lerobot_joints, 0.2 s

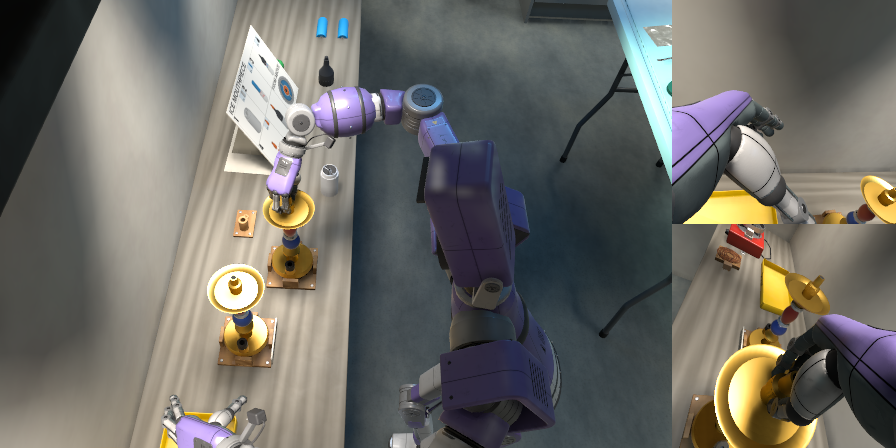R joints 128 75 -116 91 127 -66 -60, 441 -347 306, 0 -1 -100, 39 92 -1, 21, tips 14 26 124, 24 62 125, 7 63 125, -10 41 58. L joints 67 55 -15 101 86 -76 52, 517 231 474, 7 -76 -64, -100 -9 0, 96, tips 15 12 123, 21 -106 124, 4 -106 125, -13 -107 122. Torso joints 510. Base. Camera 293 601 1522, 2 -59 -81, -100 -5 2
{"right_j1.pos": 128.3, "right_j2.pos": 75.4, "right_j3.pos": -116.3, "right_j4.pos": 90.9, "right_j5.pos": 127.0, "right_j6.pos": -66.4, "right_j7.pos": -60.3, "right_grip.pos": 22, "right_thumb_x.pos": 14.5, "right_thumb_y.pos": 26.3, "right_thumb_z.pos": 124.1, "right_index_x.pos": 24.5, "right_index_y.pos": 61.9, "right_index_z.pos": 125.1, "right_middle_x.pos": 6.5, "right_middle_y.pos": 63.1, "right_middle_z.pos": 125.2, "right_ring_x.pos": -9.9, "right_ring_y.pos": 41.3, "right_ring_z.pos": 58.2, "left_j1.pos": 67.1, "left_j2.pos": 55.2, "left_j3.pos": -15.4, "left_j4.pos": 100.9, "left_j5.pos": 86.1, "left_j6.pos": -75.9, "left_j7.pos": 52.0, "left_grip.pos": 100, "left_thumb_x.pos": 15.1, "left_thumb_y.pos": 12.0, "left_thumb_z.pos": 123.1, "left_index_x.pos": 21.1, "left_index_y.pos": -105.7, "left_index_z.pos": 124.2, "left_middle_x.pos": 4.0, "left_middle_y.pos": -106.2, "left_middle_z.pos": 125.3, "left_ring_x.pos": -12.5, "left_ring_y.pos": -106.9, "left_ring_z.pos": 121.5, "t1.pos": 510.2, "forward.pos": 0.0, "left.pos": 0.0, "turn_left.pos": 0.0}

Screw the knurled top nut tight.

{"right_j1.pos": 131.6, "right_j2.pos": 82.8, "right_j3.pos": -116.8, "right_j4.pos": 104.2, "right_j5.pos": 107.3, "right_j6.pos": -55.1, "right_j7.pos": -24.6, "right_grip.pos": 7, "right_thumb_x.pos": 17.4, "right_thumb_y.pos": 45.4, "right_thumb_z.pos": 119.1, "right_index_x.pos": 22.4, "right_index_y.pos": 52.1, "right_index_z.pos": 122.1, "right_middle_x.pos": 6.1, "right_middle_y.pos": 52.2, "right_middle_z.pos": 121.1, "right_ring_x.pos": -9.9, "right_ring_y.pos": 41.5, "right_ring_z.pos": 57.1, "left_j1.pos": 67.2, "left_j2.pos": 55.1, "left_j3.pos": -15.5, "left_j4.pos": 100.9, "left_j5.pos": 86.0, "left_j6.pos": -75.9, "left_j7.pos": 52.0, "left_grip.pos": 100, "left_thumb_x.pos": 15.0, "left_thumb_y.pos": 12.0, "left_thumb_z.pos": 123.1, "left_index_x.pos": 21.1, "left_index_y.pos": -105.7, "left_index_z.pos": 124.2, "left_middle_x.pos": 4.0, "left_middle_y.pos": -106.2, "left_middle_z.pos": 125.3, "left_ring_x.pos": -12.5, "left_ring_y.pos": -106.9, "left_ring_z.pos": 121.5, "t1.pos": 510.1, "forward.pos": -0.2, "left.pos": -0.2, "turn_left.pos": 0.0}
